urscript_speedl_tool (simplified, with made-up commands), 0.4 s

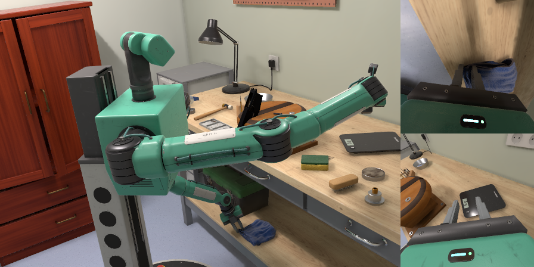R 510 502 1353, 21 50 84, 97 0 -24, 40. L 66 1271 1778, 36 93 3, 93 -36 8, 19. Camera 1536, -4 38 93, 99 11 0

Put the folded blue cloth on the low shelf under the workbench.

right: speedl(in_tool([0.000, 0.001, 0.000, 0.00, 0.00, 0.00]), a=5)
right: rq_move(162)
left: speedl(in_tool([0.000, 0.001, 0.001, 0.00, 0.01, 0.00]), a=5)
left: rq_move(228)
